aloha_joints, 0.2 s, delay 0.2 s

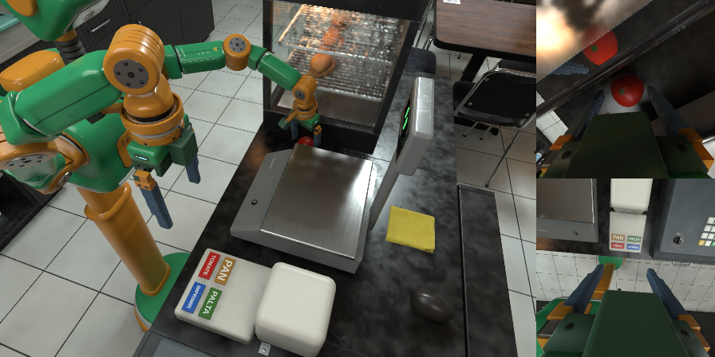R joints 148 21 -126 52 -42 115 -156, 364 -184 366, 0 0 -100, 0 -100 0, 80. L joints 96 42 -121 55 99 -68 76, 457 347 41, 6 17 -98, 90 -44 -2, 80. Torso joints 864. Camera 584 -428 767, -20 62 -76, 95 32 1
[1.670, 0.733, -2.119, 0.963, 1.725, -1.193, 1.335, 1.00, 2.581, 0.365, -2.206, 0.903, -0.740, 2.014, -2.719, 1.00, 0.864]

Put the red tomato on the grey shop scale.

[1.598, 0.709, -2.110, 0.903, 1.717, -1.140, 1.319, 0.88, 2.581, 0.366, -2.206, 0.905, -0.740, 2.014, -2.718, 1.00, 0.864]
